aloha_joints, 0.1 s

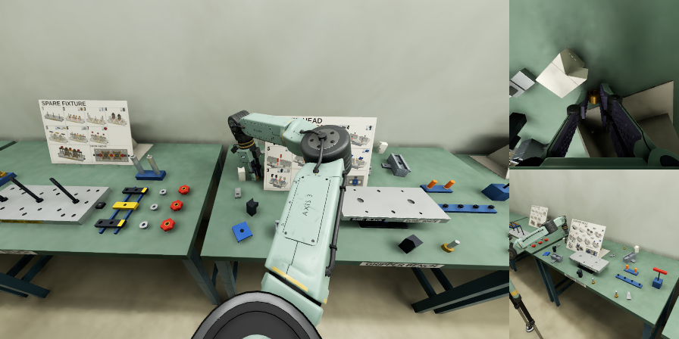R joints 30 109 -108 78 -72 92 -19, 795 12 24, -12 -23 -96, 88 -47 0, 19. Torso joints 619. Base. Head 1 41. Camera 240 2 537, 76 2 -65, 2 -100 0
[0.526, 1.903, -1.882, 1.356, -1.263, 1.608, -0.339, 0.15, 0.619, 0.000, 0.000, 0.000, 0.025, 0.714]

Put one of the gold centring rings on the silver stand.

[0.522, 1.905, -1.880, 1.350, -1.260, 1.614, -0.341, 0.00, 0.619, 0.000, 0.000, 0.000, 0.026, 0.714]
